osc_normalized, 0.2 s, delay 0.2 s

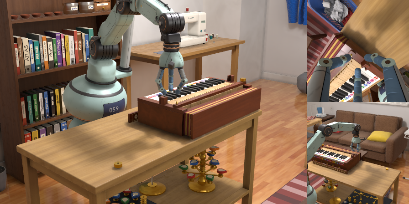R 569 -188 181, -1 0 -100, -98 -19 0, 39, tips 0 -27 146, 24 13 147, -24 14 147. Base. Camera 1544 -1323 602, -65 70 -30, 73 68 -1

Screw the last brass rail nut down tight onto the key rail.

[0.000, 0.000, 0.000, 0.000, 0.000, 0.000, 0.46, 0.000, 0.000, 0.000, 0.000, 0.000, 0.000, 0.000, 0.000, 0.000, 0.000, -0.147, -0.002]
